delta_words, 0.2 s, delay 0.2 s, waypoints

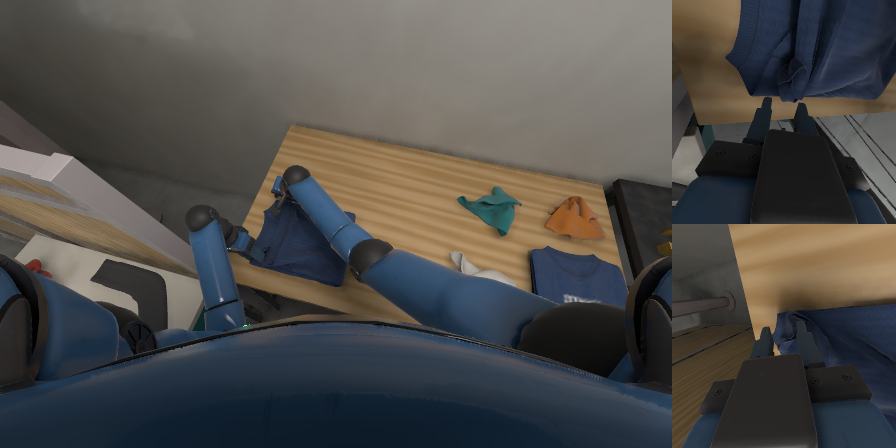R -186 771 506, -35 88 33, 89 42 -18, 35. L -257 775 283, 33 94 -8, 91 -34 -23, 35. Base. Head 0 63. Camera 1653, 0 89 46, 100 0 0

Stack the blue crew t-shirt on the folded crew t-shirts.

R right 2 near 2 tipaway 0 L up 1 away 1 tipaway 0 B500500500 E501500
